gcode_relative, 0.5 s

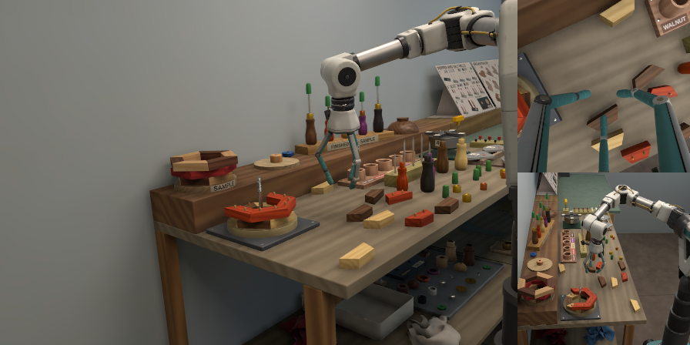R 512 -263 88, 8 -13 -99, -88 -47 -1, 59, tips 0 -36 200, 31 18 199, -31 18 200. Base. Camera -88 833 403, 62 -75 -22, -78 -62 -7

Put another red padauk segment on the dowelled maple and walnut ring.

G91 G1 X-59.2 Y-91.8 Z-26.9 A-0.2 B0.2 C-33.6 S58.7
